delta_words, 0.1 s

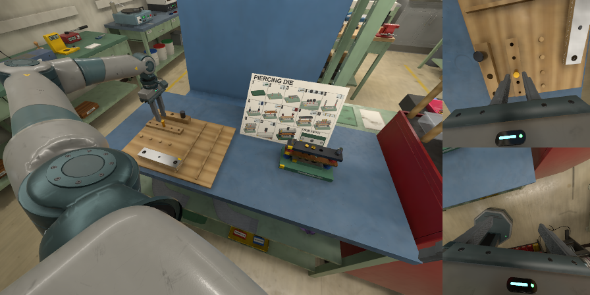R 468 403 17, 0 100 0, 74 0 -67, 128. L -306 540 687, 0 100 -1, -34 0 -94, 33. Base. Head 42 48. Camera 636, 0 75 66, 100 0 0

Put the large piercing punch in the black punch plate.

R right 0 tipaway 0 L down 3
